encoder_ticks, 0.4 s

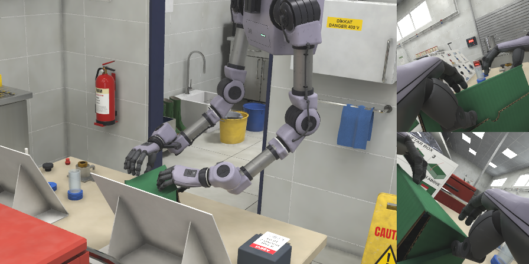R joints 3 -2 49 -79 44 60, 473 -60 106, 34 46 -82, 62 54 56, 40, tips 15 23 123, 23 78 125, 5 78 124, -14 80 122, -35 80 109. L joints -14 -2 65 -66 38 69, 399 90 119, 37 -55 -75, -81 21 -55, 46, tips 17 -18 123, 23 -77 125, 5 -80 125, -14 -81 122, -35 -78 110. Torso joints 792. Base. Camera 806 1745 857, -27 -91 -30, -96 28 4
2084,2025,2602,1151,2548,2728,40,15,23,123,23,78,125,5,78,124,-14,80,122,-35,80,109,1894,2021,2792,1302,2477,2831,46,17,-18,123,23,-77,125,5,-80,125,-14,-81,122,-35,-78,110,792,0,0,2048

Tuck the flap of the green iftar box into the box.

2086,2024,2587,1163,2549,2708,56,11,7,124,23,78,125,5,78,124,-14,79,122,-35,81,109,1872,2047,2871,1051,2420,3140,51,16,-15,123,24,-82,125,5,-83,125,-14,-83,122,-35,-81,110,791,0,0,2048
